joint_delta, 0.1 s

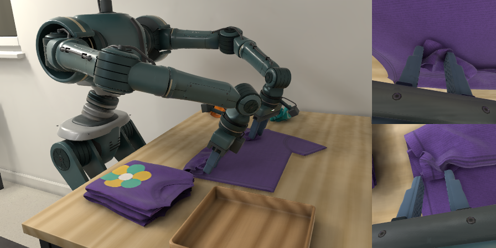R joints 86 27 -105 73 -70 91 -137, 457 -162 828, -43 0 -90, -1 100 1, 30. L joints 89 14 -112 61 108 -90 23, 500 128 827, -33 14 -93, -36 -93 -1, 31. Torso joints 355. Base. Camera 760 -880 1203, -44 84 -31, 89 45 -4

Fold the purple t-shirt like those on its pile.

R517533496571451439536504 L517533497560472573525503 B500500500
